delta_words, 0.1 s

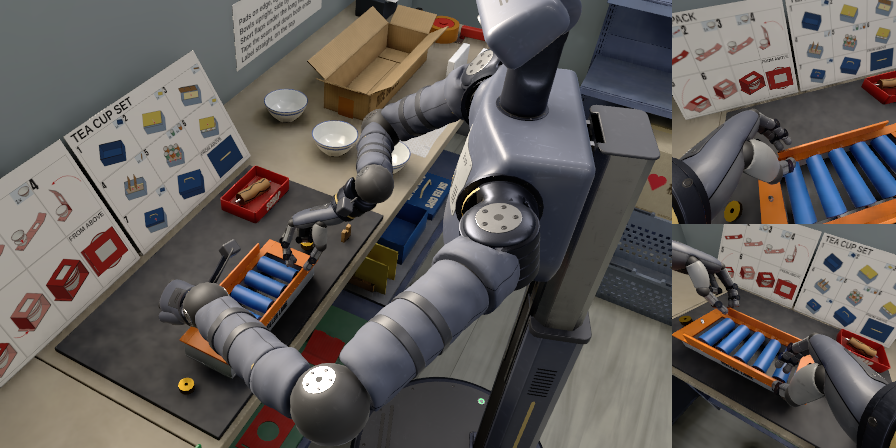R -41 952 921, -19 91 -36, -92 -4 39, 18, tips 16 30 124, 25 64 126, 7 63 125, -10 41 58, -21 40 52. L -220 953 802, 21 88 43, 91 -1 -42, 20, tips 15 -29 124, 23 -64 125, 3 -64 125, -10 -42 57, -22 -41 52. Base. Camera 1055, 2 68 74, 100 -3 0

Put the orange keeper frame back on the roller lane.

R right 3 up 7 away 44 tipaway 8 ccw 12 tipright 6 open 28t500486500i499514500m499514500r500500504l500499504 L left 5 up 7 near 42 tipnear 10 ccw 11 tipright 3 open 30t501513500i500487500m503481499r500501504l501501504 B500500500
